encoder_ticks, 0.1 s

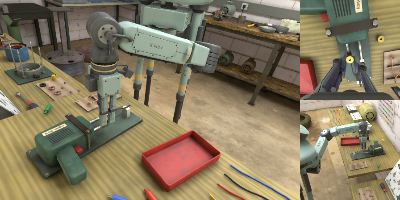R joints -44 103 75 88 77 105 168, 761 -10 969, 0 0 -100, -56 -83 0, 19. Torso joints 609. Camera 1180 225 1336, -82 -21 -53, -31 95 11
1543,3217,2904,3047,2926,3240,3954,19,609

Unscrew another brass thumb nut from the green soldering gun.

1535,3254,2946,3048,2890,3200,3726,12,610
